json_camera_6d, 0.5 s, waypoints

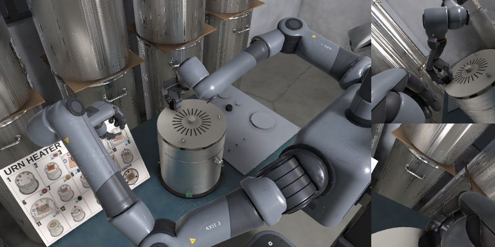R -41 -68 1068, 1 71 70, -44 -62 64, 26, tips 16 26 124, 26 69 124, 6 67 123, -14 43 56. L -198 18 860, 18 46 87, -49 81 -33, 20, tips 17 -29 123, 25 -65 125, 6 -65 124, -14 -66 121. Base. Camera 991, 0 -71 -70
{"right": {"position": [-0.041, -0.068, 1.068], "rotation": [-0.896, 0.316, -0.311, -0.443, -0.625, 0.643], "gripper": 0.026, "thumb": [0.016, 0.026, 0.124], "index": [0.026, 0.069, 0.124], "middle": [0.006, 0.067, 0.123], "ring": [-0.014, 0.043, 0.056]}, "left": {"position": [-0.198, 0.018, 0.860], "rotation": [0.854, 0.369, -0.366, -0.489, 0.809, -0.326], "gripper": 0.020, "thumb": [0.017, -0.029, 0.123], "index": [0.025, -0.065, 0.125], "middle": [0.006, -0.065, 0.124], "ring": [-0.014, -0.066, 0.121]}, "base": [0.000, 0.000, 0.000]}

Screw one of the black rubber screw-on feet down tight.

{"right": {"position": [-0.043, -0.067, 1.067], "rotation": [-0.098, 0.704, -0.704, -0.995, -0.065, 0.073], "gripper": 0.033, "thumb": [0.016, 0.023, 0.124], "index": [0.026, 0.071, 0.124], "middle": [0.006, 0.070, 0.124], "ring": [-0.013, 0.042, 0.056]}, "left": {"position": [-0.198, 0.017, 0.860], "rotation": [0.854, 0.369, -0.366, -0.489, 0.809, -0.326], "gripper": 0.020, "thumb": [0.017, -0.028, 0.124], "index": [0.025, -0.065, 0.125], "middle": [0.006, -0.065, 0.124], "ring": [-0.015, -0.065, 0.121]}, "base": [0.000, 0.000, 0.000]}
